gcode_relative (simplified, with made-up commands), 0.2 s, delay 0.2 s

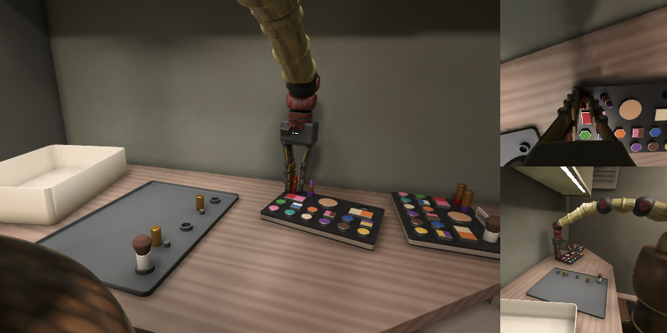R 859 -26 47, 0 0 -100, -14 -99 0, 17. Base. Camera 80 -189 350, 89 34 -31, 37 -93 2

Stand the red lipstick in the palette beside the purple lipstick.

G91 G1 X-0.2 Y0.0 Z-0.4 A0.0 B0.0 C0.0 S11.0
